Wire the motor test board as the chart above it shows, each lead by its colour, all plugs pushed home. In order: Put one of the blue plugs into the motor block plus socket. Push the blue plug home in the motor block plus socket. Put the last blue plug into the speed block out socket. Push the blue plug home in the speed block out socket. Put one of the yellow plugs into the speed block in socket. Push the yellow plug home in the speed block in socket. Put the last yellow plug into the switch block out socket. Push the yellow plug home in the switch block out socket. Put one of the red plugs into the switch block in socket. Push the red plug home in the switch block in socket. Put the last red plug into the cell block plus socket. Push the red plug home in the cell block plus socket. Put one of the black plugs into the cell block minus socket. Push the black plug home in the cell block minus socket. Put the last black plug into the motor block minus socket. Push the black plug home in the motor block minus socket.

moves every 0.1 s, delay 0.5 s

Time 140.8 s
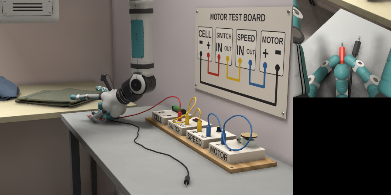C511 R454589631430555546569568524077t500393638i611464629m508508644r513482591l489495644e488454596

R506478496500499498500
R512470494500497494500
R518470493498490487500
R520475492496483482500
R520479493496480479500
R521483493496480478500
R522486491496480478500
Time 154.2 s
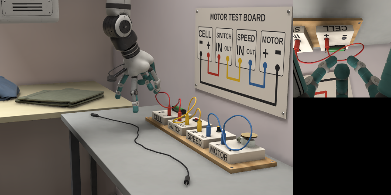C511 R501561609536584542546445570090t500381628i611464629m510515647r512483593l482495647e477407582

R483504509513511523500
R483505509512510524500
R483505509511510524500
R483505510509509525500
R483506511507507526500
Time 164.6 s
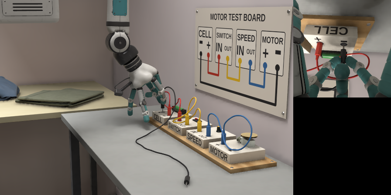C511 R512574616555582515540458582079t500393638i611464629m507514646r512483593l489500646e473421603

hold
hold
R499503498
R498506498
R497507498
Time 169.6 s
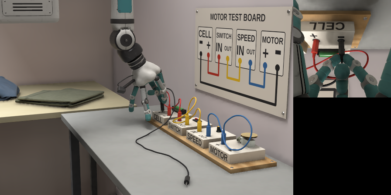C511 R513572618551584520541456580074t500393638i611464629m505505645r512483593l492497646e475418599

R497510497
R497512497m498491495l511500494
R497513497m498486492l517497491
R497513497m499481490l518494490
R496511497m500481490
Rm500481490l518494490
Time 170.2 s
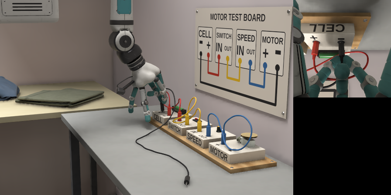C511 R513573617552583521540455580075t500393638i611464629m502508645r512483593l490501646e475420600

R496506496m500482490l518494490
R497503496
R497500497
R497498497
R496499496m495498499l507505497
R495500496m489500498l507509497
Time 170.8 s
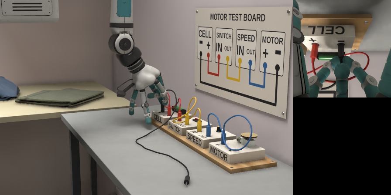C511 R514574618552582521540454580074t500393638i611464629m503506644r512483593l491498645e476421600

Rm485499497l506512497
Rm484497494l509511494
Rm485492490l514509490
Rm489490491l515506490
R501498499
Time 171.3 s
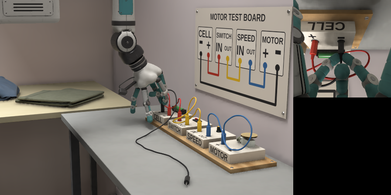C511 R514573618551583521540455580074t500393638i611464629m506504645r512483593l492496646e475420599

hold
R500499498
R500499498
hold
hold
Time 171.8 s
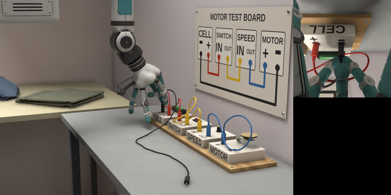C511 R514574617551584520541456580074t500393638i611464629m500507646r512483593l490501647e475420599

Rt500490492m504506501l493498501
Rt500482485
Rm504506501l493498501
Rm505505501l493497500
Rt500498498m506505500l497497499
Rt500499499m505502500l499497499
hold
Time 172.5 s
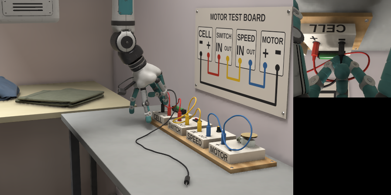C511 R514574617551584520541456580079t500387634i611464629m502509646r512483593l489500647e475420599

Rt500501500
Rm501500500l500499500
Rt500500499
Rt500496496
hold
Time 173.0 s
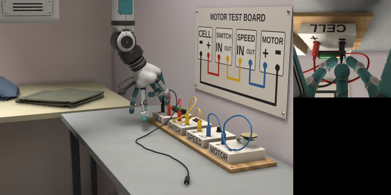C511 R514574617551584520541456580093t500375623i611464629m509515647r512483593l483496646e475420599

hold
hold
R499499499
R498499499
hold
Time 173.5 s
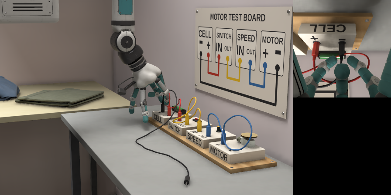C511 R514574617551584520541456580091t500379626i611464629m510515647r512483593l483495646e475420599

hold
hold
R497494498
R495487495
R491477488500501500500
R489472478500502501500
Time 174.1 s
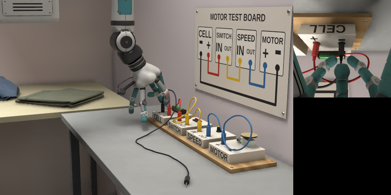C511 R513574617551584520541456580092t500377625i611464629m510515647r512483593l483495646e475420599

R494476461499504504500
R499484446497504507500
R504491441496501509500
R506497441496497511500
R507500441495493511500
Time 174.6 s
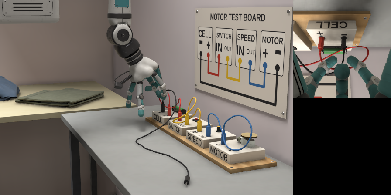C511 R510565612551584520542456579092t500377625i611464629m510515647r512483593l483495646e472411595

R508501442492491511500
R508502451489491514500
R507502460486491517500
R508502464485491519500
R509502465486490521500
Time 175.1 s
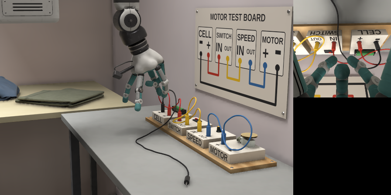C511 R512561581535593514547470583092t500377625i611464629m510515647r512483593l483495646e478402569

R510502460486488519500
R508504455486485516500
R508506454485483513500
R508507456484482513500
R508508459482481513500
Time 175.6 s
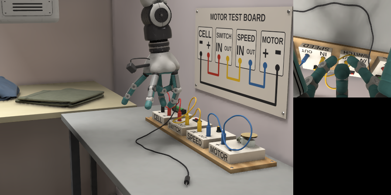C511 R516563557502600494534505594092t500377624i611464629m510515647r512483593l483495646e482404557

R507509461481481512500
R507510462481481512500
R506511463481482512500
R506512464480482512500
R505514463480483512500
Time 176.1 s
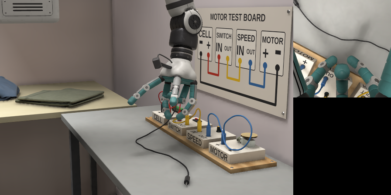C511 R520566530482591463498538593092t500377624i611464629m510515647r512483593l483495646e489416553

R505517462483487510500
R505519462486491507500
R504518470491495503500
R502516482496499500500
R501512492498501499500
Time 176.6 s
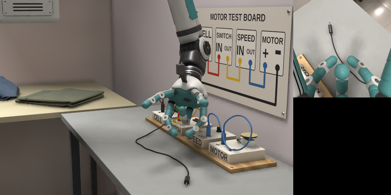C511 R524571507482566427458562567092t500377624i611464629m510515647r512483593l483495646e497435552

R499508496
R499504499
hold
hold
hold
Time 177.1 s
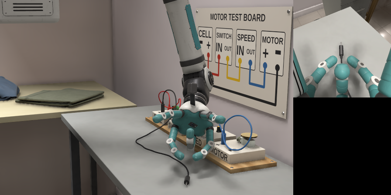C511 R526580493483554417450568554092t500377624i611464629m510515647r512483593l483495646e500451546

hold
hold
R499500501
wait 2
R499499500
hold
R499499499
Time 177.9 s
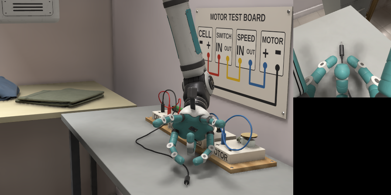C511 R526581492483554417450568554092t500377624i611464629m510515647r512483593l483495646e500452546

R498500494
R497503489
R496508485501500499500
R496512485
R497514490
R498514496500499500500
R499509499
R499506500
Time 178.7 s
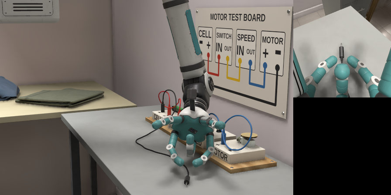C511 R525582489483554417450568554092t500377624i611464629m510515647r512483593l483495646e500454543

R499503500
Rm499503501l497502502
Rm498505501l496504502
Rm497507502l494505503
Rt500517514m491497499l506507499
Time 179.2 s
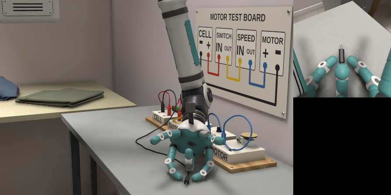C511 R525589486484554417450568554092t500376624i611464629m511514646r512483593l484494646e499460541

Rm489492494l514507491
Rm490492494
Rm494498498l508505494
Rm493499497l506506495
Rl505506497
Rm493499498
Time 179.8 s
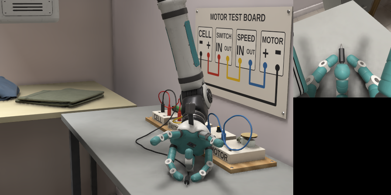C511 R525589486484554417450568554081t500389635i611464629m508510645r513482592l489496645e499460541

Rm493500498l505505496
Rl506505495
Rl507505495
hold
hold
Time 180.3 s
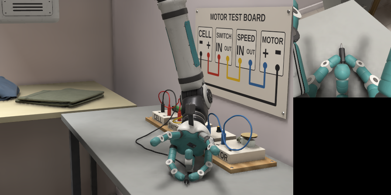C511 R525589486484555418450567554078t500393638i611464629m509510645r513482591l490496644e499460541

R499495500
R500488500500500499500
R502478502502501497500
R505471504505503493500m496495497l507505495
R508470506509507486500m496493496l507505495
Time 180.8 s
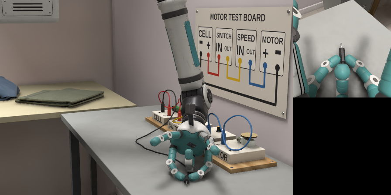C511 R525589486484555418450568554078t500393638i611464629m509510645r513482591l490496644e499460541

R510473507514510481500l507506494
R511477508516512479500l508506494
R513480508516513478500m495492495l507506494
R514483509517514479500l506506495
R515485511517514479500
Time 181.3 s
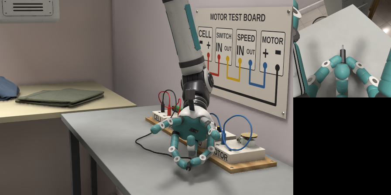C511 R527578488487563423461568562080t500393638i611464629m506515647r512483593l493497642e498444540

R516488512517514479500
R517490512518514480500
R515492510520513481500
R512494508520511483500
R507496505514507488500
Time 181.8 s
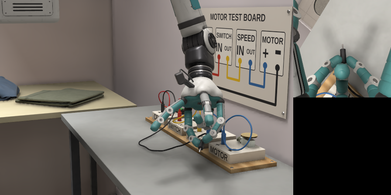C511 R537568494504587451510548587080t500393638i611464629m508514647r512483593l493497642e491423535

R502498502508503493500
R500499501506502496500
R500499501505502496500
R500500501505501496500
R499500501505501496500
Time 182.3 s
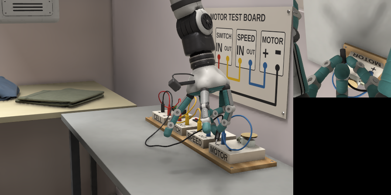C511 R544565500524594477537513592080t500393638i611464629m508514647r512483593l493497642e485415528

R500499501505502496500
R501498501505502496500
R501499501506502496500
R503499503512504492500
R506499506519507487500
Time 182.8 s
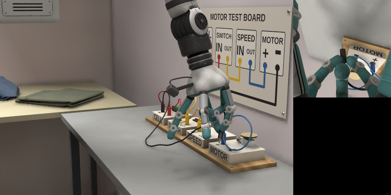C511 R545565500530594486541500591080t500393638i611464629m508514647r512483593l493497642e484415525

R513501510522511487500
R520503514520513489500
R518509514515510493500
R512514511509506496500
R506513506504503498500
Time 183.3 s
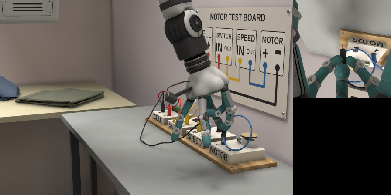C511 R548565502542591501546477586080t500393638i611464629m508514647r512483593l493497642e482415519

R501509502
R499504500501500500500
hold
hold
hold
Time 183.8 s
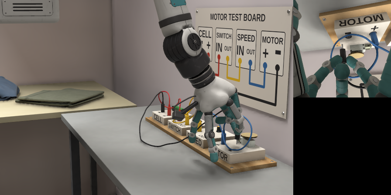C511 R556571509554583514555453569080t500393638i611464629m508514647r512483593l493497642e486425516

R498499503500500499500
R497500506501500499500
R496500507501500499500
R496501506501500499500
R497502504
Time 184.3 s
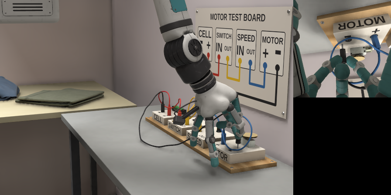C511 R556572508553583515555452568080t500393638i611464629m508514647r512483593l493497642e486426516

R497502502
R498503501
R499504501
R499504501
R499503500
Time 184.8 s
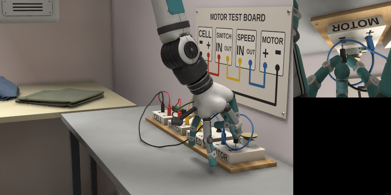C511 R555573511555582516554450568080t500393638i611464629m508514647r512483593l493497642e487427516

hold
hold
hold
R499501500500496500500
R499501499500492500500
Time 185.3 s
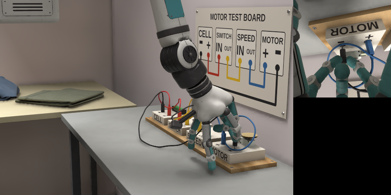C511 R555575512555582517554450568080t500393638i611464629m507514647r512483593l493498642e487428516

R499500499500489501500
R499500499500487501500
R500500499500486500500
R499500499500486500500
R499500499501488500500
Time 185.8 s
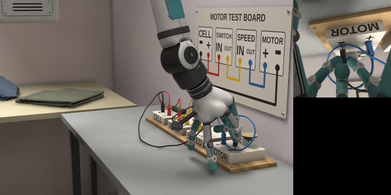C511 R555575511553582521549450572080t500393638i611464629m507515647r512483593l493498642e487429515

R499500499500491500500
R499500500500495500500
hold
hold
R498498500
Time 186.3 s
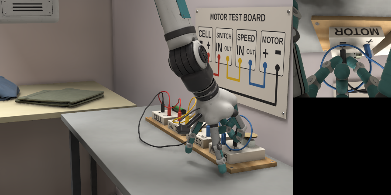C511 R555575511547582533532450580080t500393638i611464629m507515647r512483593l493498642e486432511

R498495500
R499494500
R498495500
R497497499
R496499497
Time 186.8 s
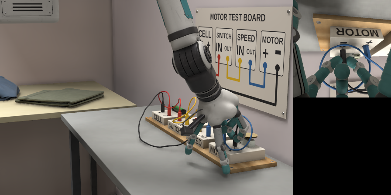C511 R555575511546582535528450582080t500393638i611464629m507515647r512483593l493498642e486432511

R495500496
R494499495
R495499496
R496498497
R498498500
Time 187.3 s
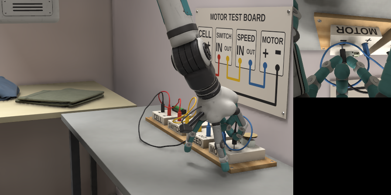C511 R554573510546582535528450582080t500393638i611464629m508514647r512483593l493498642e485431510

R501497503
R503496505
R504495506
R504496506
R503497505
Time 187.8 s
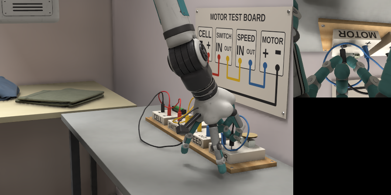C511 R553573508546582535528450582080t500393638i611464629m508514647r512483593l493498642e485431509

hold
hold
hold
hold
hold
